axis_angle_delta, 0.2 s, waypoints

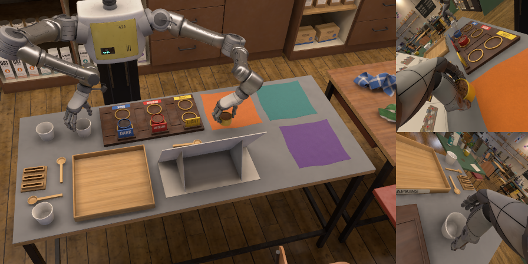R 473 -214 908, 0 0 -100, 64 -77 0, 96, tips 10 -5 134, 25 107 136, 7 107 136, -11 108 131. L 592 435 907, 1 1 -100, 0 100 1, 53, tips 13 -14 134, 25 -81 135, 7 -85 135, -11 -80 131. Base. Camera 1811 -68 2231, -64 20 -74, 26 97 3

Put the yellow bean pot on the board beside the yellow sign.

right position: 0.0 0.0 0.0; gripper: 9.6; thumb: 0.0 0.0 0.0; index: 0.0 -0.1 0.0; middle: 0.0 0.0 0.0; ring: 0.0 0.0 0.0
left position: -4.5 -2.0 0.3; rotation: -0.83 0.55 -0.10 0.7; gripper: 3.8; thumb: 0.1 -3.0 -0.6; index: -0.2 1.7 -0.4; middle: 0.0 1.0 -0.2; ring: 0.0 0.5 -0.1
base: 0.0 0.0 0.0
